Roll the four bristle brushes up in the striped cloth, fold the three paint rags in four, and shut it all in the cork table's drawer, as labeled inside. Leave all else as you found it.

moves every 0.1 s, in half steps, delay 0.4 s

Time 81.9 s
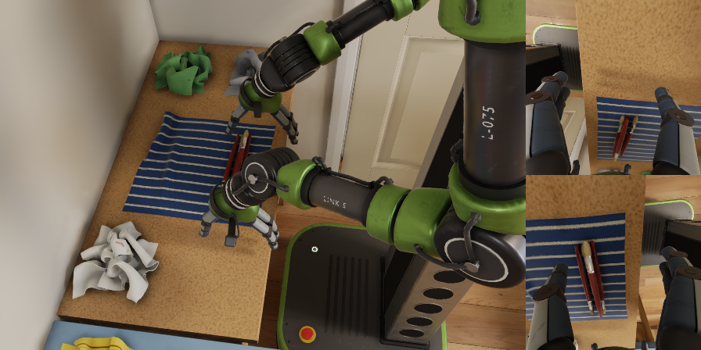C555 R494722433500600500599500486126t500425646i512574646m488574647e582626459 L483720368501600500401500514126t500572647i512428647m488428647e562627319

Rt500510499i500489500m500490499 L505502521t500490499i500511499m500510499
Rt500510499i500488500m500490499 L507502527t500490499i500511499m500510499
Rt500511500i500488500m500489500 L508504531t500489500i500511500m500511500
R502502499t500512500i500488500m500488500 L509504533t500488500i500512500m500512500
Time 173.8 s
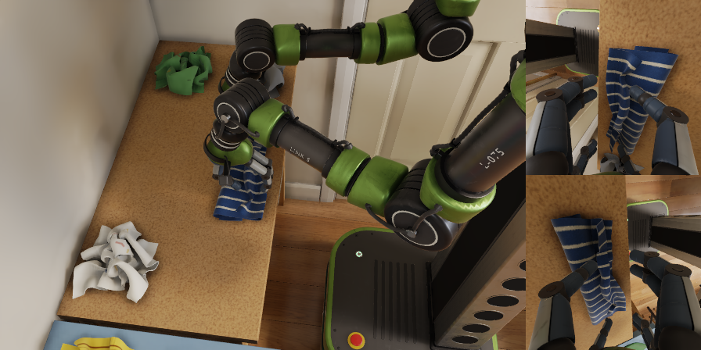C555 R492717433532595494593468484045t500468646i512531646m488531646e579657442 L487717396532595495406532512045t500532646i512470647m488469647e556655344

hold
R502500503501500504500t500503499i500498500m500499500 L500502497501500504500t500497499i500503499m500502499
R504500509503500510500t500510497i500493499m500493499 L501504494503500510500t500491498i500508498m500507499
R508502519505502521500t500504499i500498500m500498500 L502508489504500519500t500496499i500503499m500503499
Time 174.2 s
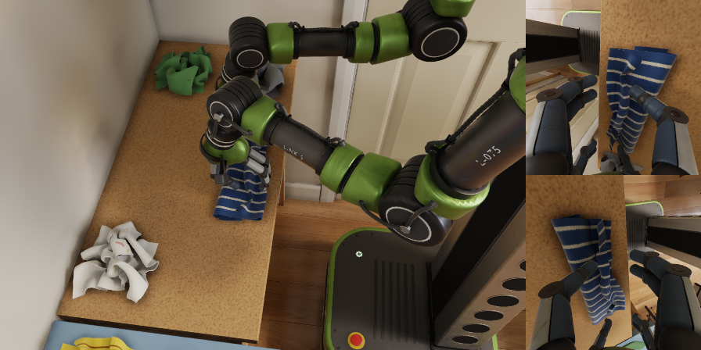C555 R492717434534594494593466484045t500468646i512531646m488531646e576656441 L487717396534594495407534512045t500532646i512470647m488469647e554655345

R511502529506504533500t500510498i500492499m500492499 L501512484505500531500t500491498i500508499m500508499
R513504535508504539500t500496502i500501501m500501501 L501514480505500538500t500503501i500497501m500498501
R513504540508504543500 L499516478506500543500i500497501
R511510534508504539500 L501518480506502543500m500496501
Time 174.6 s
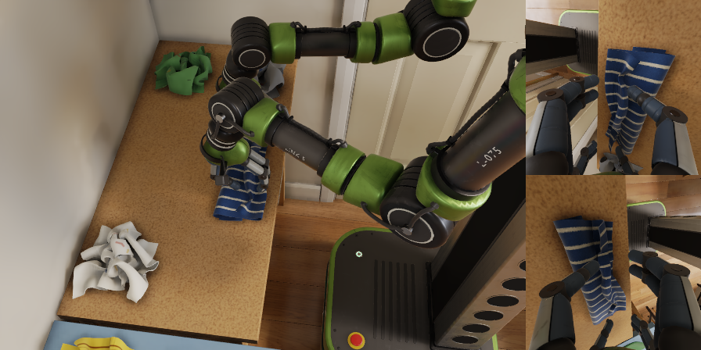C555 R492717434531595495593469484037t500474644i512527646m488528646e577657442 L487717396531595496406531513036t500527644i512474646m488473646e555655345

R508520526505502528500t500497500i500502500 L499522481506502540500
R504532517503502518500 L500528486504500534500
R503540508 L500534490503500525500
R502540503 L502536496502500516500
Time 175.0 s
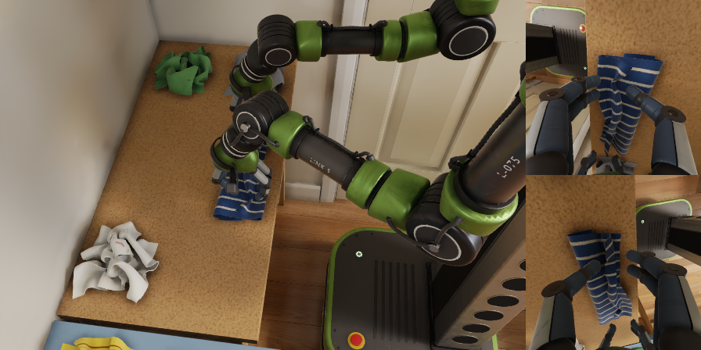C555 R493718441508600498598492480038t500472646i512527647m488527647e592657443 L486720392508600499401508513038t500528645i512473647m488473647e566657337

R501534502501500502500 L503532498503500510500
R503524500 L502522499
hold
R502504499 L502504499
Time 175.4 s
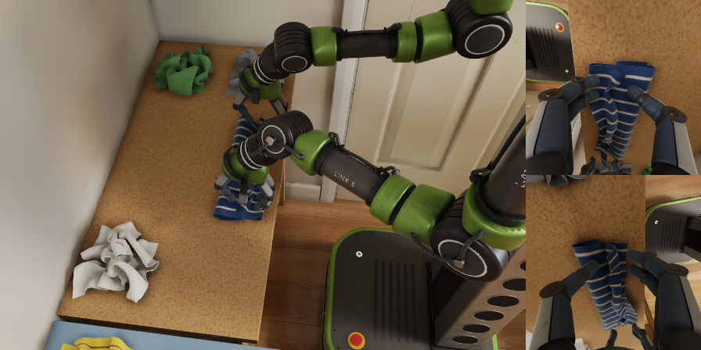C555 R494724443500600499598499479040t500471645i512528647m488528647e596656443 L485725391493600501401492513039t500529645i512472647m488472647e571657332

hold
hold
hold
Rt500504500i500496500m500495500 Lt500496500i500504500m500504500
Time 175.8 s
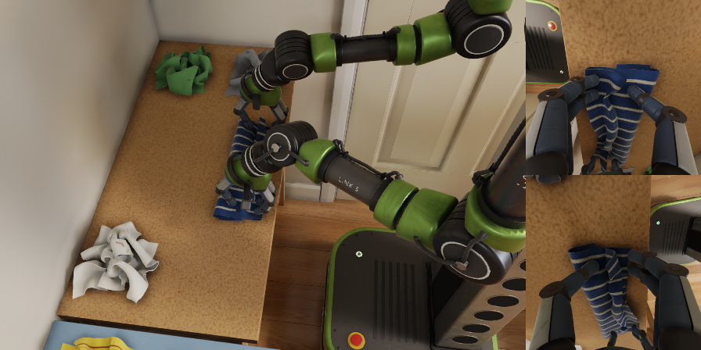C555 R494727443500600500598500479040t500471645i512528647m488528647e596656443 L485728391490599501401490513039t500529645i512472647m488472647e572657332

Rt500505500i500495500m500494500 Li500505500m500505500
Ri500495500 L504500499499500498500t500495500m500505500
Rt500505500i500495500m500494500 L504500499499500496500t500496500i500505500m500505500
Rt500505500i500495500m500494500 L504500499t500496500i500505500m500505500
Rt500505500i500495500m500494500 L504500499499500496500t500496500i500505500m500505500
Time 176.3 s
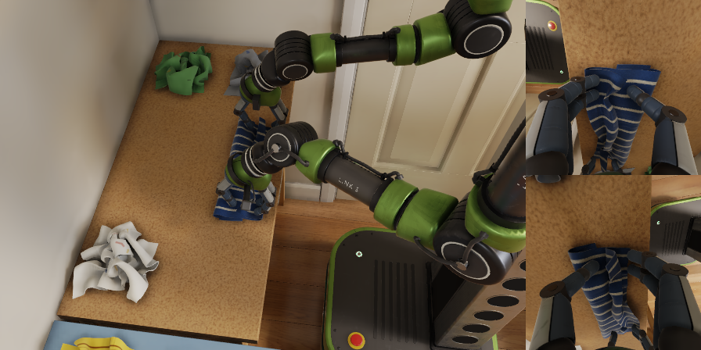C555 R494727443500600500598500479037t500472645i512526647m488526647e596656443 L485728391490599502401490513036t500527645i512474647m488473647e572657332

Rt500505500i500495500m500494500 L506502498499500496500t500496500i500505500m500505500
Rt500505500i500495500m500494500 L506502498499500496500t500496500i500505500m500505500
Rt500505500i500495500m500494500 Lt500496500i500505500m500505500
Rt500505500i500495500m500494500 L502500499500500497500t500496500i500505500m500505500
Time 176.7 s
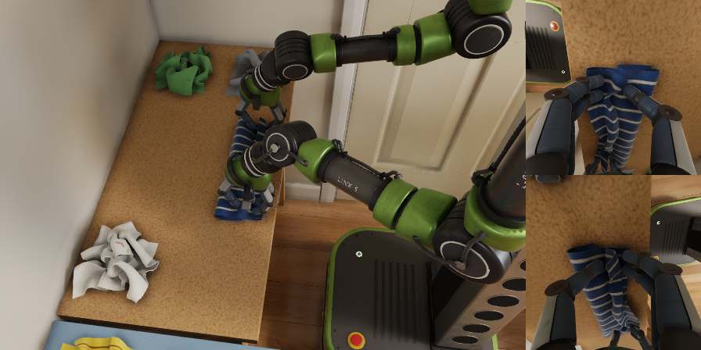C555 R494727443500600500598500479023t500479645i512520647m488518647e596656443 L486728391492600501401492513024t500521645i512480647m488480647e571657332

Rt500505500i500495500m500494500 L502498499t500496500i500505500m500505500
Rt500505500i500495500m500494500 Lt500496500i500505500m500505500
Rt500505500i500495500m500494500 Lt500496500i500505500m500505500
Rt500505500i500495500m500494499 Lt500495500i500505500m500506500
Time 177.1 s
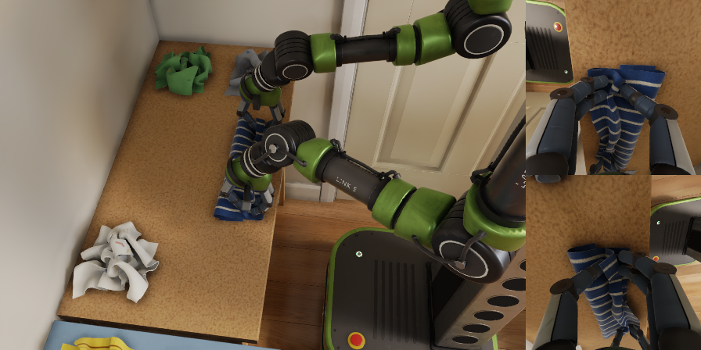C555 R494727443500600500598500479011t500485645i512514647m488511647e596656443 L486729390494600501401494513014t500517645i512486647m488486647e571657332

Rt500505500i500494500m500494499 Lt500495500i500505500m500506500
Rt500505500i500494500 Lt500495500i500505500m500506500
Rt500506500i500494500 Lt500495500i500506500m500506500
Rt500503499i500496499m500498499 Lt500494499i500506499m500506499
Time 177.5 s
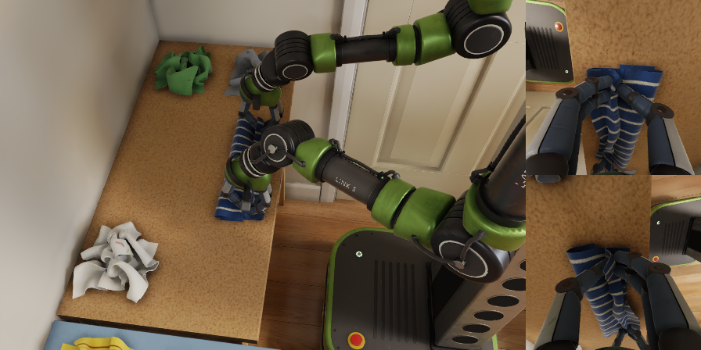C555 R494727443500600500598500479000t500491645i512509647m488505647e596656443 L486729390495600501401495513004t500512645i512491647m488491647e571657332

Rt500511495i500491496m500491496 Lt500493497i500505497m500506497
Rt500519490i500485492m500484492 Lt500484492i500512494m500513493
Rt500524486i500481490m500479490 Lt500477488i500518491m500519490
Rm500480490 Lt500475487i500519491m500520490
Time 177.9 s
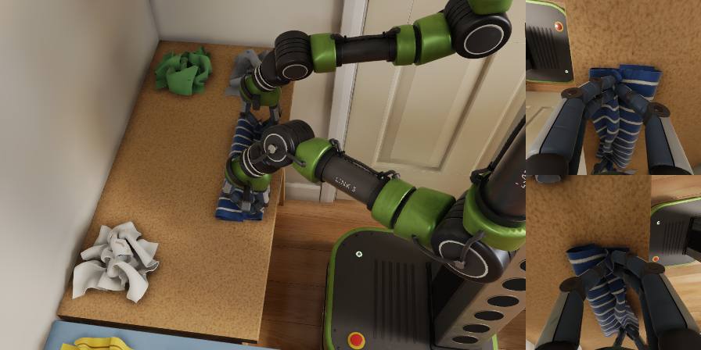C555 R494727443500600500598500479000t500492647i512506648m488505648e596656443 L486729390495600501401495513000t500511647i512494648m488494648e571657332

Lt500476487
hold
hold
hold
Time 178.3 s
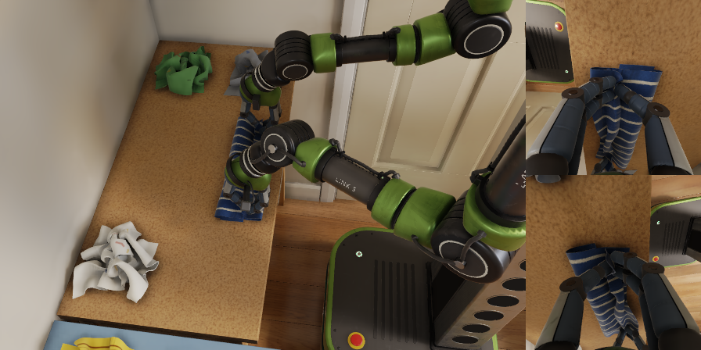C555 R494727443500600500598500479000t500493646i512505647m488503647e596656443 L486729390495600501401495513000t500510646i512495647m488495648e571657332

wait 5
R506494498501500502500 L506496498498500501500
R512490499502498506500 L510490497500500503500
R519482499503498510500 L515482497500500507500
R523478498503498515500 L521476495501500509500i500518491
R528478498504498519500 L525474494501500512500
R532482497504498519500 L530476494501500512500
R535490497504498519500 L533484491502500513500
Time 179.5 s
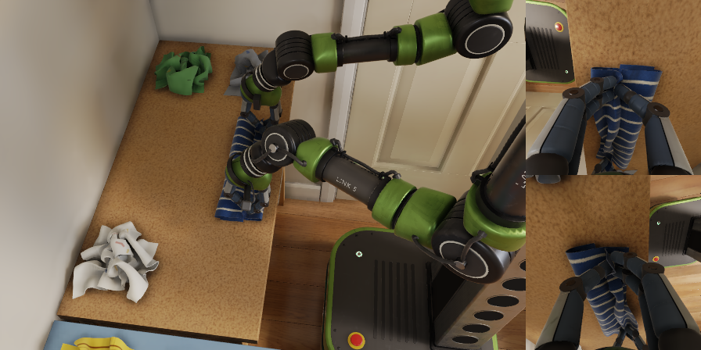C555 R494727443499600500598501479000t500493646i512505647m488502647e597656443 L487728390494600501401494513000t500510646i512496647m488495648e572657332

R537498496504498519500 L536492492503500518500
R537506496504498519500 L536500492503500518500
R538510495504498519500 L537506493504500519500
R537512496504498519500 L537510493503500518500
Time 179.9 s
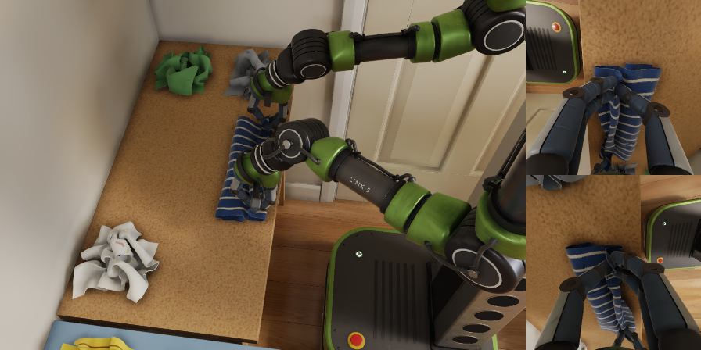C555 R498723443490599502598510481000t500493646i512505647m488502647e606655444 L490725390489599501402489513000t500510646i512496647m488495648e576657328

R535514495503498518500 L537512493503500518500
R531514495502498513500 L531512495503502515500
R524510495501498512500 L524508495503502510500
R515506497 L515506497500502507500
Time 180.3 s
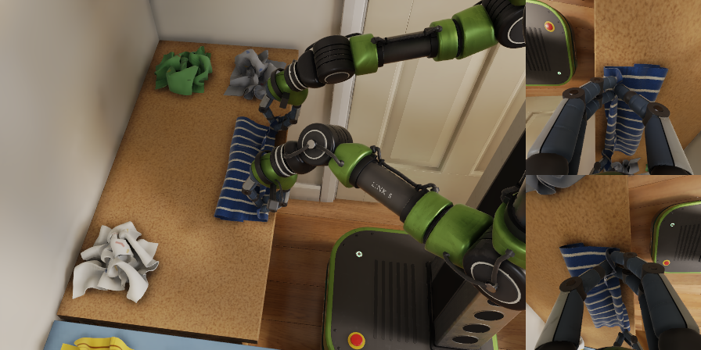C555 R503724442479598504596521482000t500493646i512505647m488503647e615652445 L496724388479598503403479513000t500510646i512496647m488495648e580656322

L508502497501500504500
hold
hold
hold
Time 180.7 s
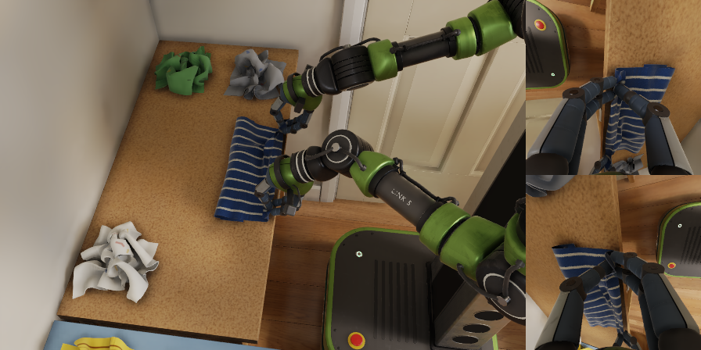C555 R508726442471596505594529483000t500493646i512505647m488503647e621650448 L501726388471596504405471513000t500510646i512496647m488495648e583655316

hold
hold
hold
R501500502
hold
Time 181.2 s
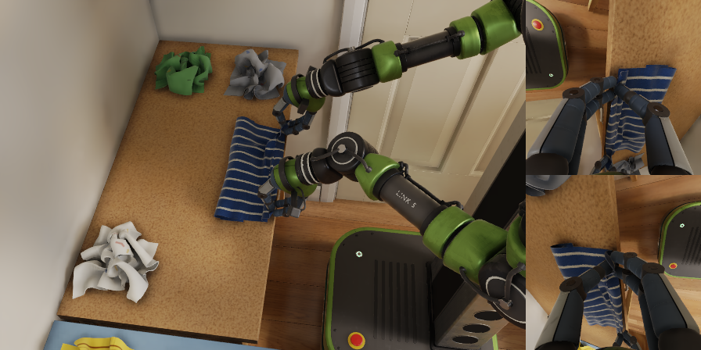C555 R509726442470595505594531484000t500493646i512505647m488503647e622649448 L501726387469595504406469513000t500510646i512496647m488495648e583654315

hold
R500500500
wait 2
R503502500502500503500 L503500500500500503500
R507502500503500508500 L507502500500500507500
R513506501502500513500 L510506497502500513500
R516506498503498518500 L515508497503500518500
R519508499502498520500 L517510496502500520500
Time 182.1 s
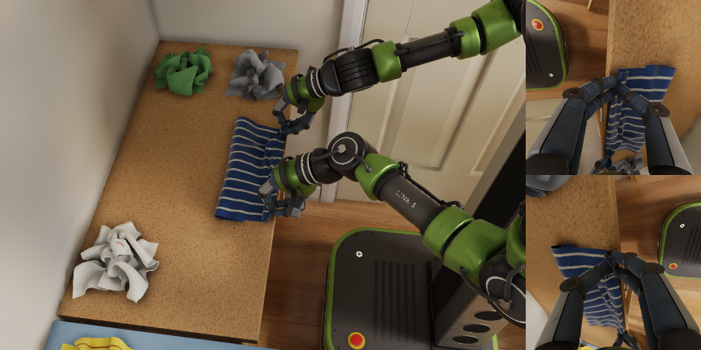C555 R509726442470595505594531484000t500493646i512505647m488503647e622649448 L501726387469595504406469513000t500510646i512496647m488495648e583654315

R519508496503496522500 L517510496503500522500
R520510498503496522500 L517510496503500522500
R519510496503496522500 L517510496503500522500
R519510496503498522500 L517508496503500522500
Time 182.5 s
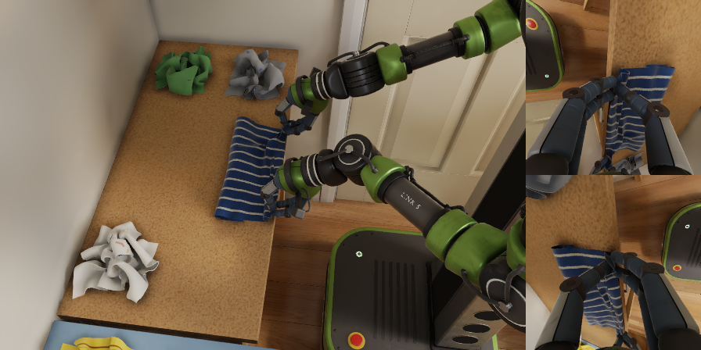C555 R510727442464593506592537484000t500493646i512505647m488503647e625648449 L502727387464593505408464513000t500510646i512496647m488495648e583654313

R517508496503496522500 L515508497503500522500
R515506497502496520500 L513506498504500519500
R512504496502496516500 L512506499503500515500
R508502497 L507504500501500509500
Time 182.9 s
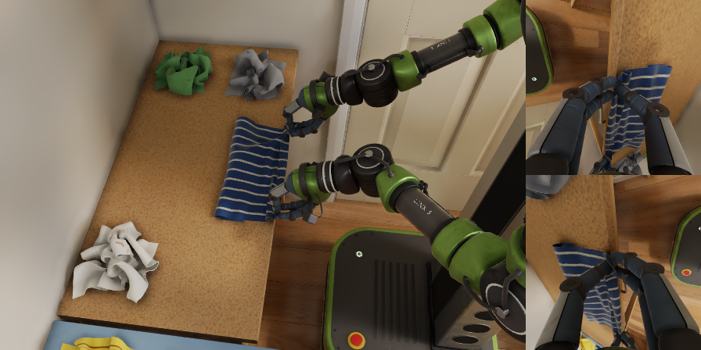C555 R513729442453588508587547486000t500493646i512505647m488503647e628646452 L505728387453588506413452512000t500510646i512496647m488495648e582653310

hold
hold
hold
hold
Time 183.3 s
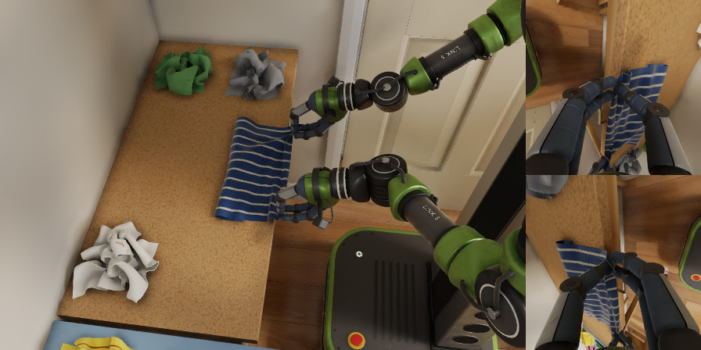C555 R515730441443582508581558489000t500493646i512505647m488503647e629645456 L507729386443582508419442511000t500510646i512496647m488495648e579653309

R503500500t500519489i500485492m500485492 L503500498t500480489i500514492m500516492
R506502498t500502496i500501497m500502497 L506502498t500496496i500498498m500500497
R510504497t500482499i500519499m500518499 L510504497t500514499i500480500m500481499
R513506498t500477500i500525500m500525500 L512508496t500521500i500478500m500479499
R516508498t500475502i500524501m500527501 L515508497t500523501i500476500m500476500
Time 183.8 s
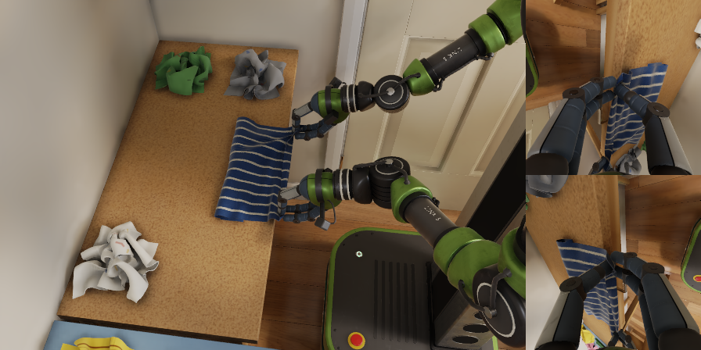C555 R516730441442581508580558489000t500493646i512505647m488503647e629645457 L507730386442581508420441511000t500510646i512496647m488495648e579653309

R516508498t500487500i500513500m500516500 L515508497t500512500i500486500m500486500
R516508498t500495500i500505500m500507500 L518508497t500504500i500493500m500493500
R518508497 L518508497i500498500
R518506497 L518506497
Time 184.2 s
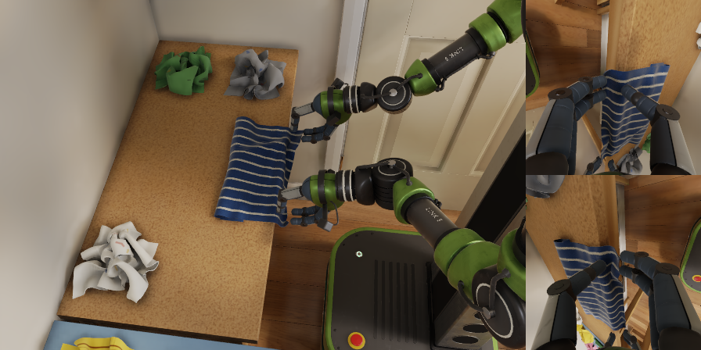C555 R517731441442581508580558489027t500477645i512522647m488520647e629645458 L509730386442581508420441511028t500524645i512479647m488479646e579653308

R518506497 L518504497
R518504497 L518502497
R518502497 L518502497
R518500497 L518502497
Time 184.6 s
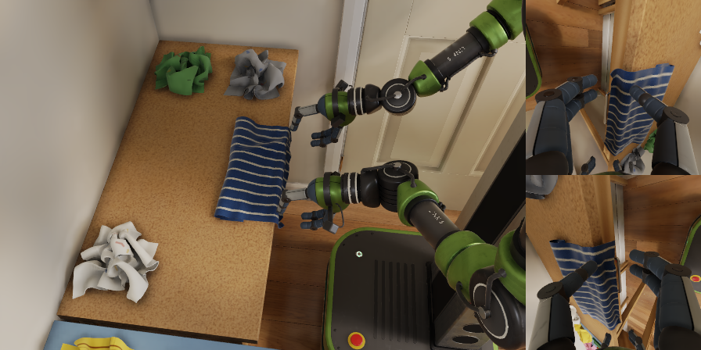C555 R520732441442581508580559489045t500468645i512530647m488531647e629644460 L511732386442581508420441511045t500532646i512469647m488470646e577653308

R518500497 L518502497
R518500497 L518502497
R518502497 L518500497
R515502497 L516500498
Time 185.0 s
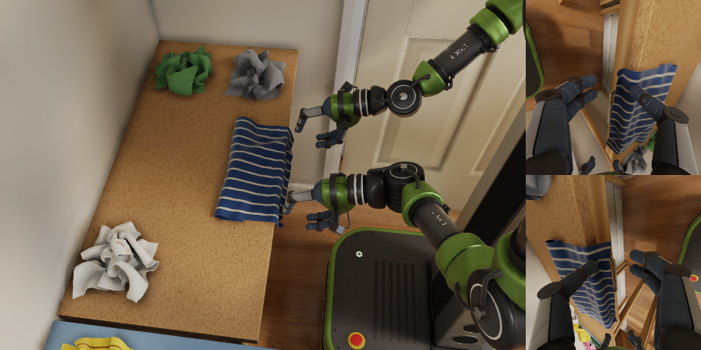C555 R523733440442581508580558489045t500468645i512531647m488531647e629643464 L514732385442581508420441511045t500532646i512469646m488470646e576653307

R513502498 L513500498
hold
hold
hold
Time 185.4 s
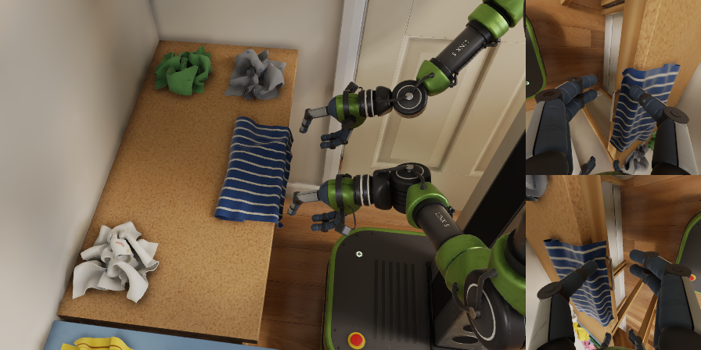C555 R525733440442581508580559489045t500468645i512531647m488531647e627643469 L517733385442581508420441511045t500532646i512469646m488470646e575653306

hold
hold
hold
hold
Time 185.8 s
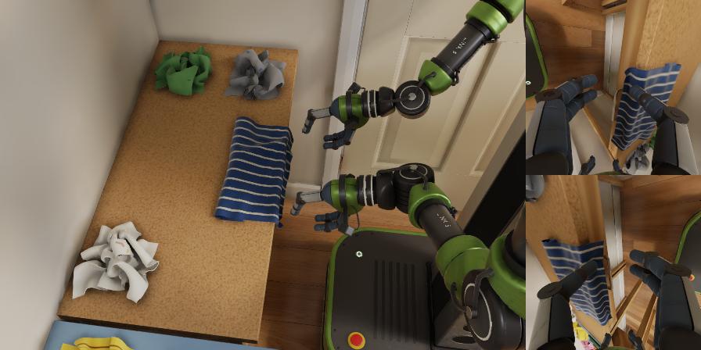C555 R527733440442581508580558489045t500468645i512531647m488531647e626642473 L518733385442581508420441511045t500532646i512469646m488470646e574653305

R500498497
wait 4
R493488497499500496500t500504500i500495500m500495500 L495488503498500494500t500495500i500505500m500505500
R484474494498502487500 L487472506498500487500
R470454492497502478500t500504500i500495500m500495500 L476452515497500478500t500495500i500505500
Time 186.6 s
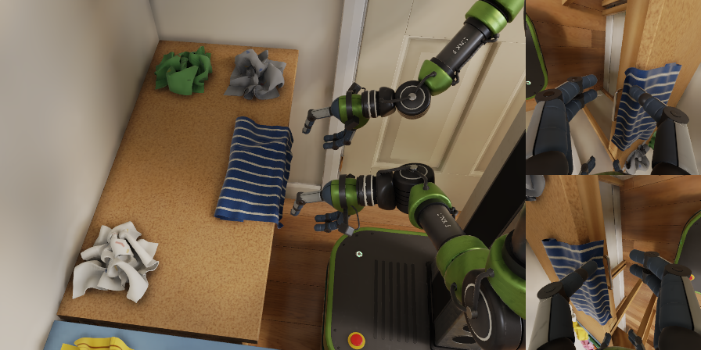C555 R527733439442581508580558489045t500468645i512531647m488531647e625642473 L518733385442581508420441511045t500532646i512469646m488470646e574653305

R458440488498500472500t500504500i500495500m500495500 L465438520496500473500t500496500i500505500m500504500
R444438486495500469500t500502500i500498500m500498500 L453438523495500469500t500494498i500504499m500504499
R434444486495498469500i500498500m500498500 L444448528496500466500t500498500i500502500m500502500
R423458488494498467500t500505499i500496499m500496499 L433462530496500463500t500493498i500504499m500504499
R418472487495498465500t500512496i500490497m500490497 L426474530496500463500t500501501i500500501m500500501
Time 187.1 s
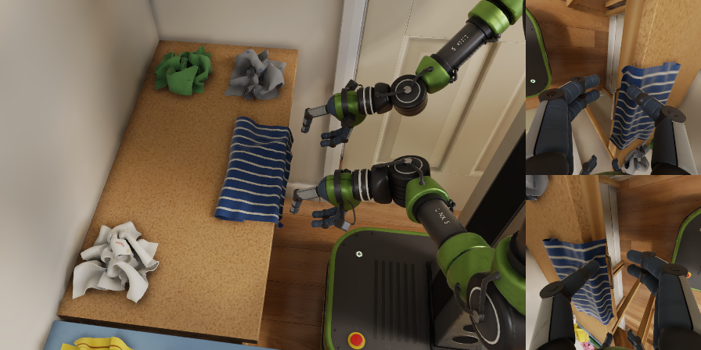C555 R525730439447585508584553488037t500472645i512526647m488526647e629642469 L517729386447585507416447511036t500527646i512474646m488474646e576652304

R413482488493498463500t500501500i500499500m500499500 L420482532496502463500
R409488486494498460500i500503501m500503501 L415488533496502463500
R409490486494496460500 L414490534495502465500
R409490486493496463500 L414490534495500465500
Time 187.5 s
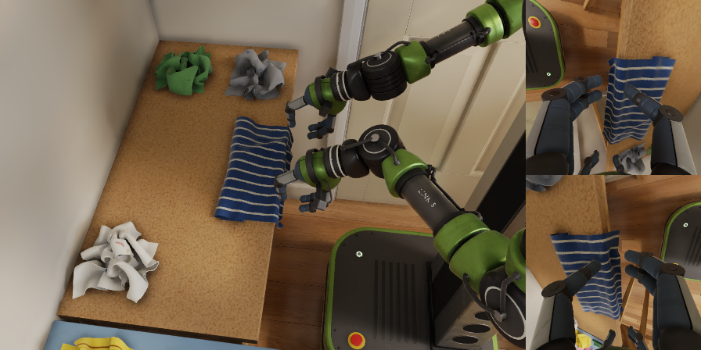C555 R516721437463593506592538486032t500475645i512523646m488523647e629645457 L509721390464593504408464512028t500523645i512477646m488477646e581653310

R421490489494498467500t500499501i500501500m500501500 L425490529496500471500
R437492491496498473500 L440490523497500475500
R461494493 L463494514
hold
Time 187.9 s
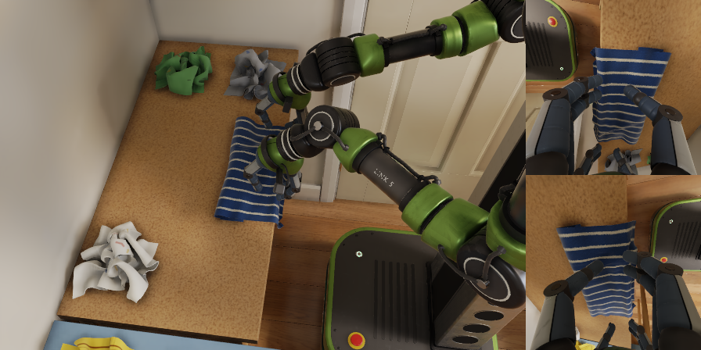C555 R501719435483599503597517485028t500477645i512522646m488522646e612653448 L496719395484599502402484513030t500524646i512477647m488477647e577656325

R496496498
hold
L503498500500500500500
hold
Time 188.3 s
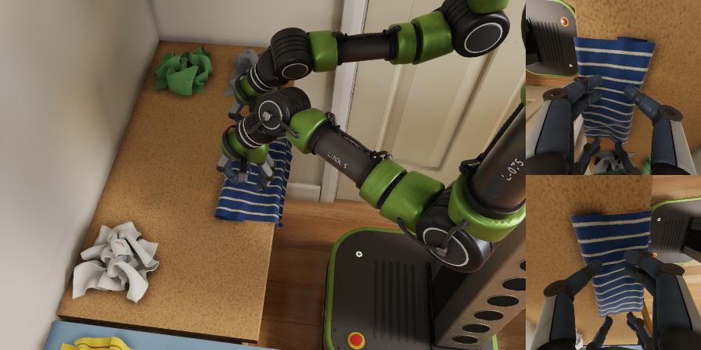C555 R490718434499600500599501486030t500476646i512523646m488523646e594657444 L486718399499600500401499513030t500524646i512477647m488477647e566657337

R500500500
hold
L502498499
hold
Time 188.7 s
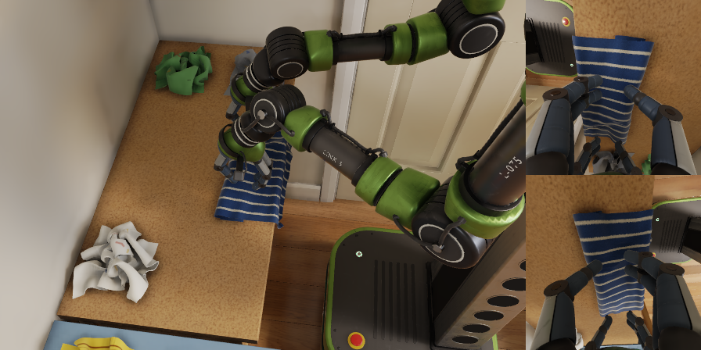C555 R490718434500600500599500487030t500476646i512523646m488523646e593657443 L485718399500600500401500513030t500524646i512477647m488477647e565657338

R503500500
R503500500
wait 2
R502502499t500504500i500497500m500497500 L502504499t500496500i500504500m500504500
R502506499t500506500i500495500m500495500 L502508499t500495500i500506500m500505500
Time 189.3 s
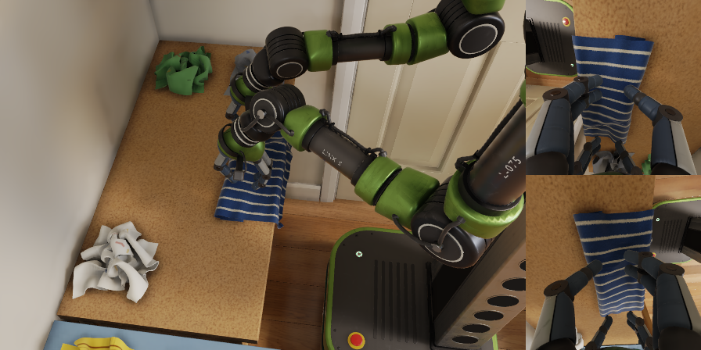C555 R490718434500600500599500487030t500476646i512523646m488523646e593657443 L485718400500600500401500513030t500524646i512477647m488477647e565657338

R500514500 L500514500t500495500m500505500
R499518498t500502499i500499500m500499500 L500518500t500497499i500503499m500503499
R499522498t500507498i500495499m500495499 L497522500t500491497i500508498m500508498
R499522498t500501500i500498500m500498500 L497522500t500499500i500501500m500502500
R498520501t500505499i500496499m500496499 L498518501
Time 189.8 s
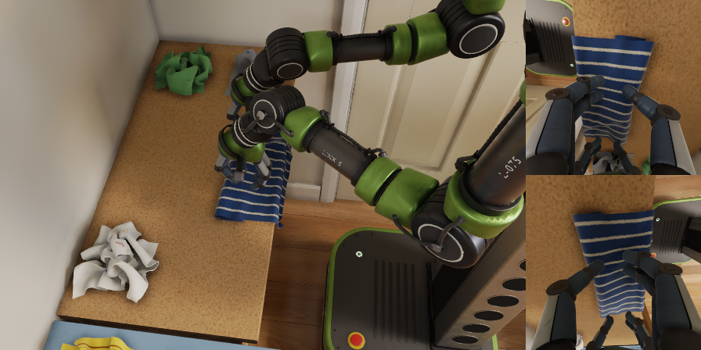C555 R490719434500600500599500487023t500480646i512520646m488520647e593657443 L485719399500600500401500513023t500520646i512480647m488480647e565657338

R500516500t500498501i500500501m500500501 L500516500m500498501
hold
hold
hold
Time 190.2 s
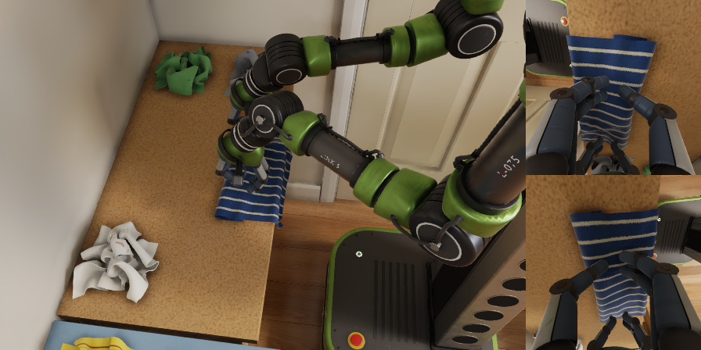C555 R489722434500600500599500487016t500484645i512517646m488517646e592657443 L484722400500600500401500513013t500515644i512485646m488485646e565657338

hold
hold
L502500499
R502502499
L502502499
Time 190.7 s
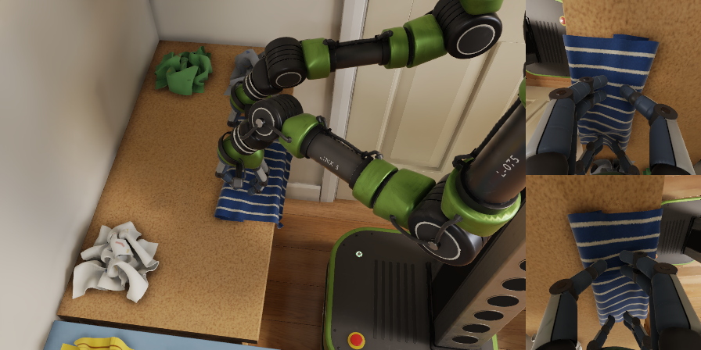C555 R489724434500600500599500487017t500482645i512517647m488517647e591657443 L484724400500600500401500513017t500518645i512483647m488484647e564657339

L502502499
R500502500 L502502499
L502502499
L502502499
R503500500
hold
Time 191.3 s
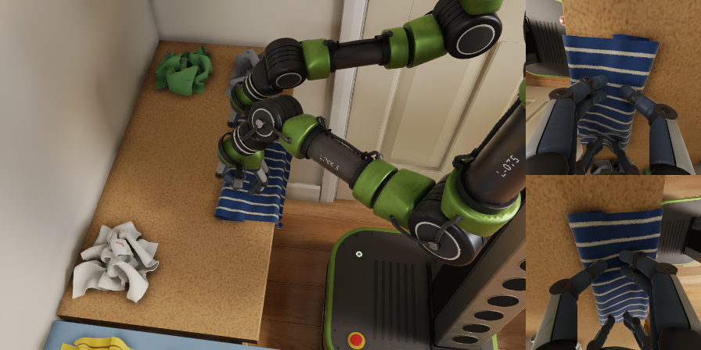C555 R489725434500600500599500487017t500482645i512517647m488517647e591657443 L484724400500600500401500513017t500518645i512483647m488484647e564657339

L503500500
R502500499
hold
hold
hold
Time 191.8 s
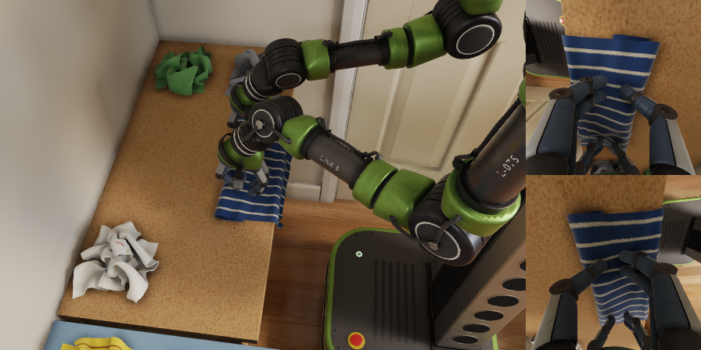C555 R489725434500600500599500487017t500482645i512517647m488517647e591657443 L484725400500600500401500513017t500518645i512483647m488484647e564657339

R497500500 L497500500
R493500500 L493500500
R488500501 L487500502
R485502503 L484502502
R484502502 L484502502
R482502503 L483502500
R482500503 L484502502
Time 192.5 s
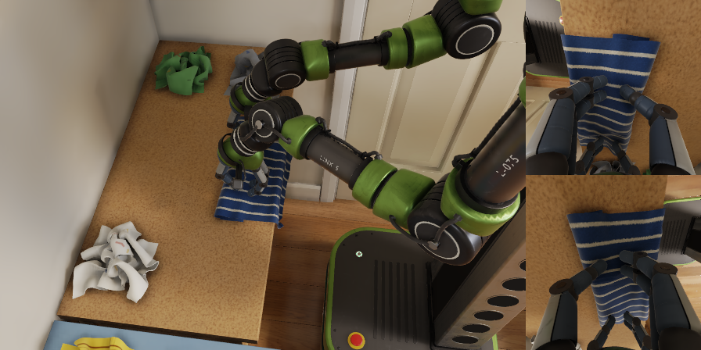C555 R488725434500600500599500487017t500482645i512517647m488517647e591657443 L484725400500600500401500513017t500518645i512483647m488484647e564656339

R484500502 L482502503
R484500502 L484502502
R484500502 L484502502t500501500
R481500501t500499500 L484502502
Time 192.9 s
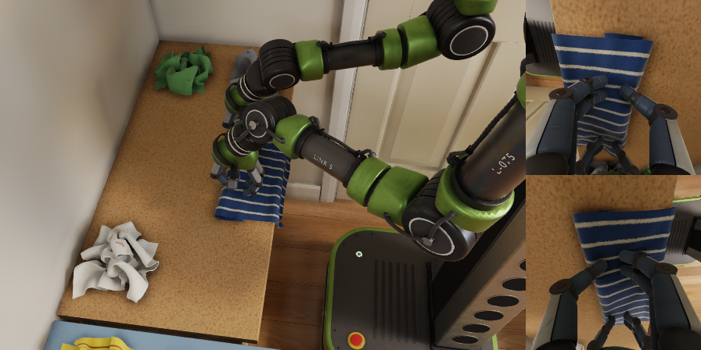C555 R486726434500600500599500487017t500482645i512517647m488517647e588657443 L481725400500600500401500513017t500518645i512483647m488484647e562656341

R484502502 L482500503
R484502502 L481500501
R482500503 L481500501t500501501
R481500501 L483500500
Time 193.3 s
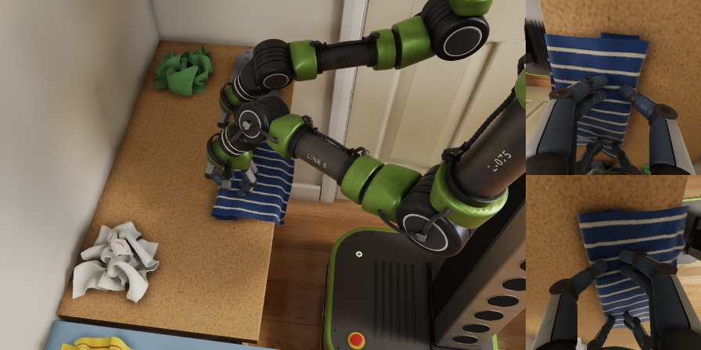C555 R482726435500600500599500487017t500483645i512517647m488517647e584657442 L478726401500600500401500513017t500517645i512483647m488484647e559656343

R484500502 L484500502
R484502502 L484500502
R484500502 L485500503
R482502503 L484502502
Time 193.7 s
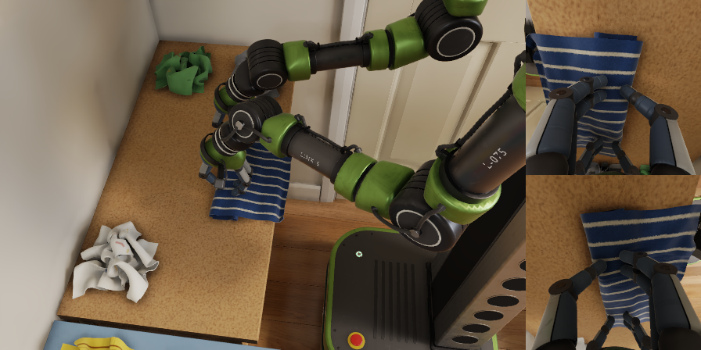C555 R479726435500600500599500487018t500482645i512517647m488517647e581657442 L475726401500600500401500513018t500519646i512483647m488484647e557655344

R482502503m500500499 L482502503
R487502502 L484500502
L491500501
hold
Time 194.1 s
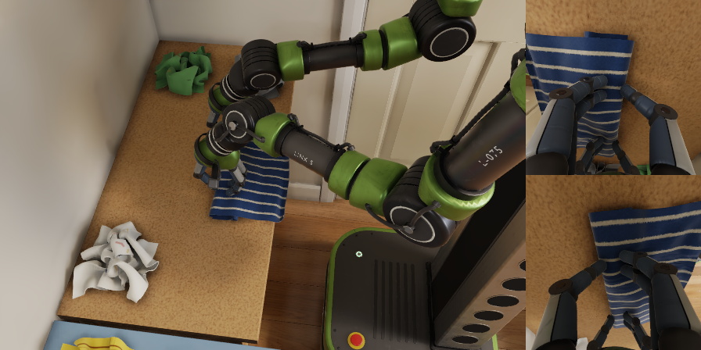C555 R477727436500600500599500487018t500482645i512517647m488517647e579657442 L472726401500600500401500513018t500519646i512483647m488484647e556655345

Ri500501499
hold
hold
hold
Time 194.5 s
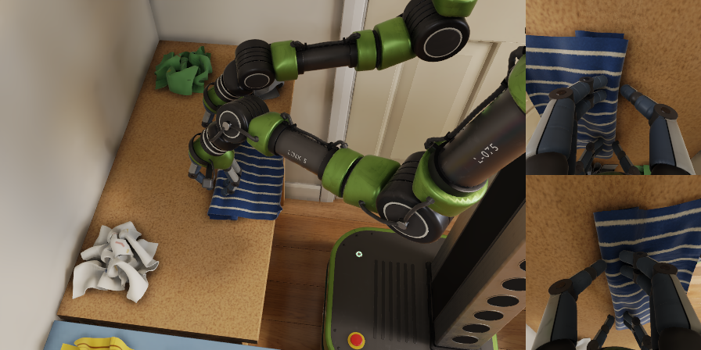C555 R474727436500600500599500487018t500482645i512517647m488517646e577657442 L470727402500600500401500513018t500519646i512483647m488483647e553654347

R500498500i500500501m500500501
R496500501 L497502500
R491502501 L493504500
R488504501 L488504501
